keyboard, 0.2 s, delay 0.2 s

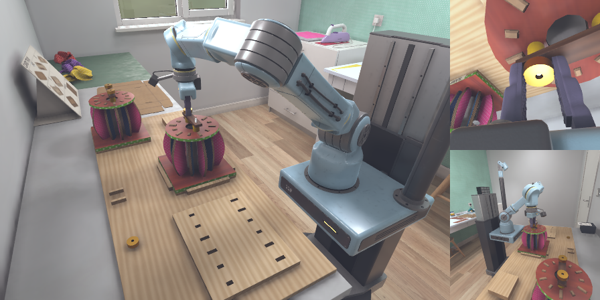R -115 329 774, 0 100 0, 20 0 -98, 24. Base. Camera 540, 0 53 85, 100 0 0

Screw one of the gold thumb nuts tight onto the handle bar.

> d1 e5 x6
